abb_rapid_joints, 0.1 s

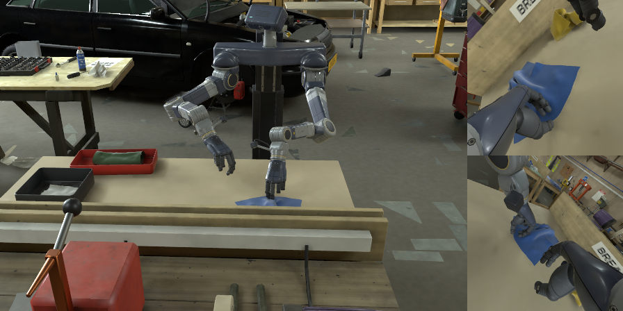R joints 42 74 -71 70 85 -62 -25, 628 -178 933, 7 8 -99, 70 71 11, 38, tips 15 20 125, 24 73 126, 6 73 125, -10 40 66, -22 39 59. L joints 2 59 -50 57 25 -71 30, 646 5 836, -6 1 -100, -98 18 7, 14, tips 15 -32 125, 23 -61 125, 6 -61 125, -10 -40 66, -22 -39 59. Torso joints 528. Base. Camera 2220 -55 1744, -90 -5 -43, -5 100 -1
T_ROB_R: MoveAbsJ [42.3,74.2,-71.2,70.4,85.4,-61.6,-24.5], vmax, fine, tool0;
T_ROB_R: g_MoveTo 37.6;
T_ROB_R: Set_thumb [14.8,20.3,124.5];
T_ROB_R: Set_index [24.1,72.7,125.5];
T_ROB_R: Set_middle [6.3,73.2,125.3];
T_ROB_R: Set_ring [-9.7,40.0,66.2];
T_ROB_R: Set_little [-21.5,39.3,59.4];
T_ROB_L: MoveAbsJ [1.6,58.6,-49.6,57.4,25.0,-71.4,30.1], vmax, fine, tool0;
T_ROB_L: g_MoveTo 13.9;
T_ROB_L: Set_thumb [15.2,-32.3,124.7];
T_ROB_L: Set_index [23.4,-61.1,125.1];
T_ROB_L: Set_middle [6.0,-61.5,125.1];
T_ROB_L: Set_ring [-9.8,-39.9,65.8];
T_ROB_L: Set_little [-21.5,-39.2,59.3];
Set_torso [528.5];
Set_base [0.0,0.0,0.0];

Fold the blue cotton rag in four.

T_ROB_R: g_MoveTo 37.8;
T_ROB_R: Set_thumb [15.0,20.1,124.5];
T_ROB_R: Set_index [24.1,72.8,125.5];
T_ROB_R: Set_middle [6.2,73.0,125.2];
T_ROB_R: Set_ring [-9.7,40.0,66.3];
T_ROB_R: Set_little [-21.3,39.3,59.3];
T_ROB_L: MoveAbsJ [2.9,56.4,-50.1,62.0,23.9,-73.7,31.4], vmax, fine, tool0;
T_ROB_L: g_MoveTo 14.5;
T_ROB_L: Set_thumb [15.3,-32.2,124.8];
T_ROB_L: Set_index [23.8,-61.0,125.0];
T_ROB_L: Set_middle [6.0,-60.8,125.3];
T_ROB_L: Set_ring [-9.8,-39.9,66.6];
T_ROB_L: Set_little [-21.1,-39.3,60.1];
Set_base [0.0,0.2,0.0];
